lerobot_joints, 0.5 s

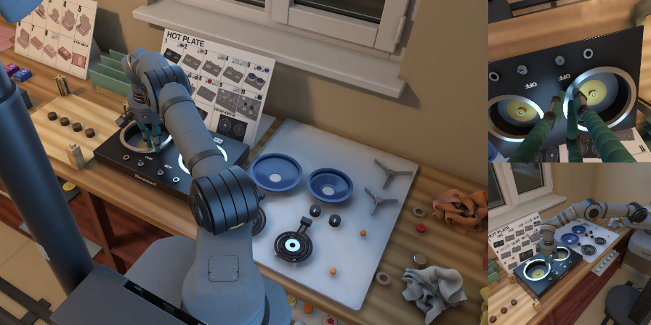R joints -31 -26 70 46 -21 69 9, 494 525 86, 8 7 -100, -50 87 2, 19. Torso joints 831. Base. Camera -227 -198 982, 62 35 -70, 50 -87 1
{"j1.pos": -31.1, "j2.pos": -25.7, "j3.pos": 70.5, "j4.pos": 45.6, "j5.pos": -20.7, "j6.pos": 68.6, "j7.pos": 9.2, "grip.pos": 15, "t1.pos": 831.3, "forward.pos": 0.0, "left.pos": 0.0, "turn_left.pos": 0.0}

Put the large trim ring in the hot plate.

{"j1.pos": -30.4, "j2.pos": -26.5, "j3.pos": 70.8, "j4.pos": 46.1, "j5.pos": -20.0, "j6.pos": 67.0, "j7.pos": 9.7, "grip.pos": 8, "t1.pos": 831.3, "forward.pos": 0.0, "left.pos": 0.2, "turn_left.pos": 0.0}
